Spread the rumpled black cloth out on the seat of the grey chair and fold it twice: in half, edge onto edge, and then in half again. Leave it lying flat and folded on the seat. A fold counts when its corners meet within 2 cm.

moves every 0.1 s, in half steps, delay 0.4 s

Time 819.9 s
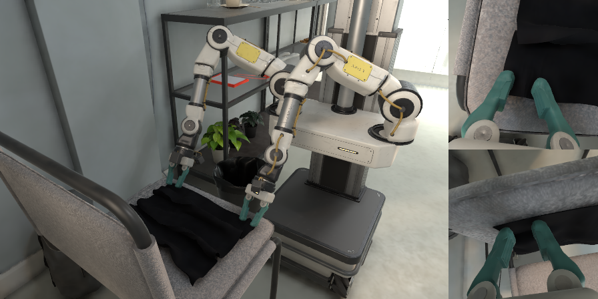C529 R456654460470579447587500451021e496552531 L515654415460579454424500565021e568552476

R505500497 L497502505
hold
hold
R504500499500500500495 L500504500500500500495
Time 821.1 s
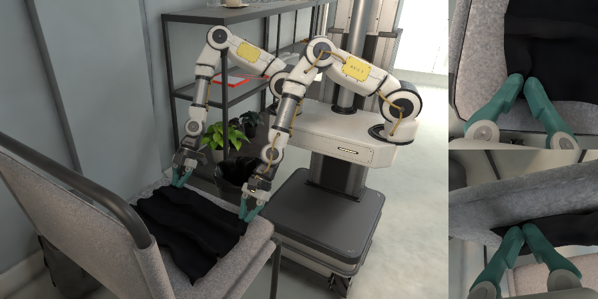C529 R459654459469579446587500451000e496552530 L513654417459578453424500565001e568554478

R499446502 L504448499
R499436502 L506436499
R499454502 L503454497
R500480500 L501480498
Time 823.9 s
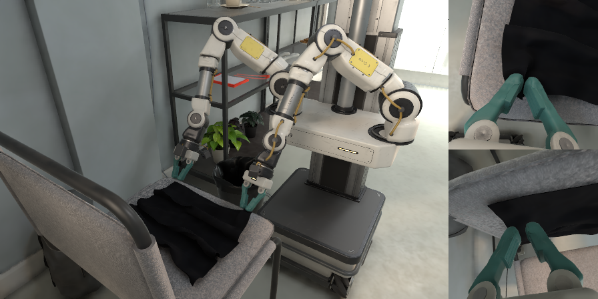C529 R460648460465579450582500442018e500545530 L513644417460579453424500565001e573545477

R507500496
R511502493500500500490
R514502490500500500490
R516502490500498500490
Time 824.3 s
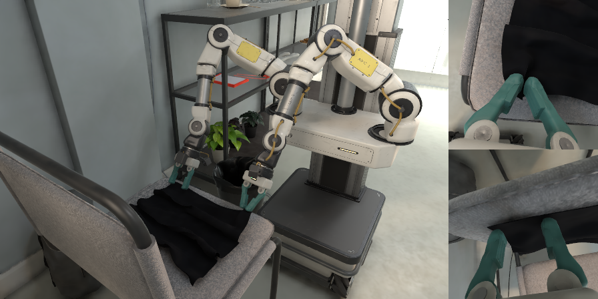C529 R460654460464579450581500442042e497551530 L513644417460579453424500565001e573545477

R514502490500498500490
R511502493500500500490
R507502496500500500490
R505502497500500500490
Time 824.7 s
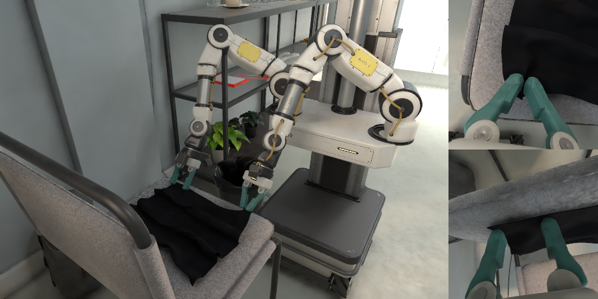C529 R461654459464579450581500442040e497551530 L513643417460579453424500565001e573545477

R502502500500500500491
R502502500500500500491
R502502500500500500490
R502502500502500500490
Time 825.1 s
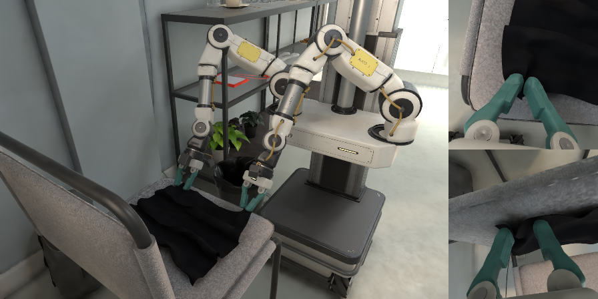C529 R463654458464579450581500442018e497551529 L513644417460579453424500565001e573545477

R500500500502500500493
hold
R500500502500500500495
R502500501500500500495
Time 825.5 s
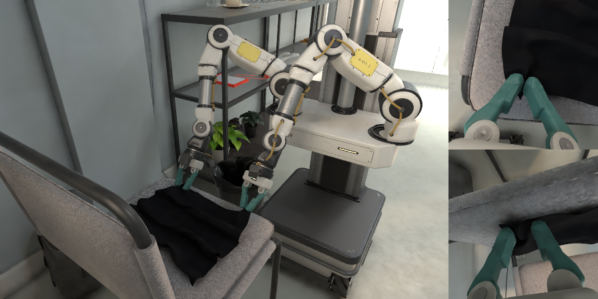C529 R463654457464578449581500442014e496551529 L513644417460579453424500565001e573545477

R502500500500500500495
R502498500500500500495
hold
hold
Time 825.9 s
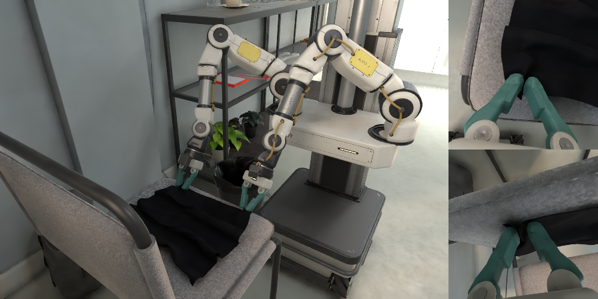C529 R463654457464579450581500442011e497550528 L513644417460579453424500565001e573545477

hold
hold
hold
hold
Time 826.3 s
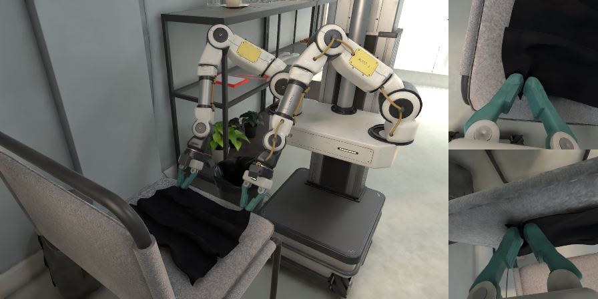C529 R463654458464579450581500442002e497550528 L513644417460579453424500565001e573545477

R491454498495504505500 L498462499497500503500
R482408494492508508500 L495428495493500506500
R475380490490510509500 L492408492492500508500
R473384484492510508500 L488412486490500509500
